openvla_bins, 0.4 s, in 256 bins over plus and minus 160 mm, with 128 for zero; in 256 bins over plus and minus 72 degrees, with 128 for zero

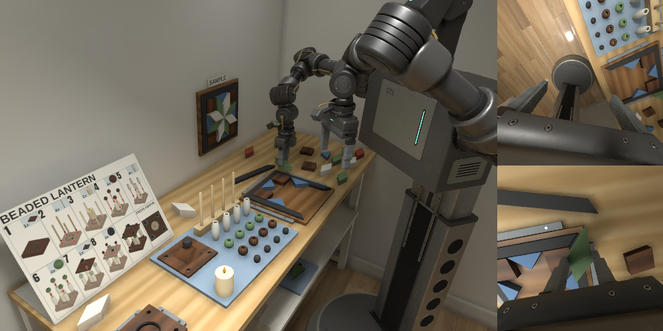R 148 -23 1540, -3 88 47, 50 -40 77, 41. L 242 -31 1019, -3 88 47, -31 -45 84, 110. Base. Camera 779, 3 -88 -47

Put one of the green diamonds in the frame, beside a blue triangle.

106 165 59 129 85 105 71 128 128 128 128 128 128 255 128 128 128
